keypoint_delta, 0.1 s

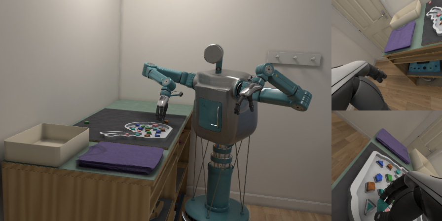R 2 478 2015, 0 100 0, -45 0 -89, 23, tips 15 27 124, 24 65 126, 7 66 125. L 401 326 1638, 0 100 0, 79 0 62, 96, tips 15 12 123, 21 -106 124, 4 -106 125. Base. Camera 1406, 1 21 98, 100 -5 0

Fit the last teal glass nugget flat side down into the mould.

R501505498493500487506500514t500505499i500497499m500498499 L500500500 B500500500
